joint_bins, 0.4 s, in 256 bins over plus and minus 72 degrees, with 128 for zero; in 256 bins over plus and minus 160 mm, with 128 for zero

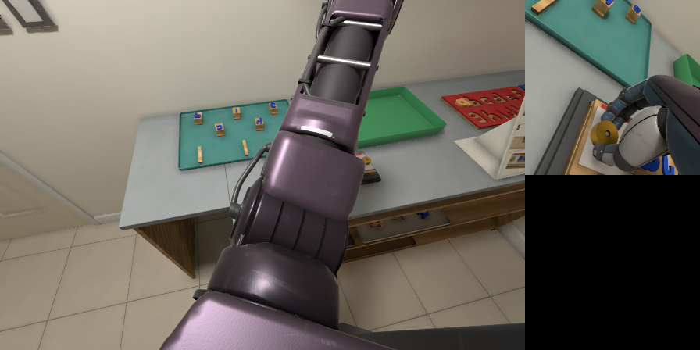R joints 14 117 -107 125 159 43 -4, 68 -517 54, -1 5 -100, 29 -96 -6, 21, tips 12 23 104, 20 56 105, 6 56 105, -8 36 47, -18 35 43. Torso joints 680. Base. Head -74 53. Camera 69 -75 593, 16 -58 -80, -96 -27 0

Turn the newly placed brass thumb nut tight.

136 129 114 118 75 123 134 94 127 118 130 129 135 129 128 134 129 128 128 128 128 128 128 128 128 128 128 128 128
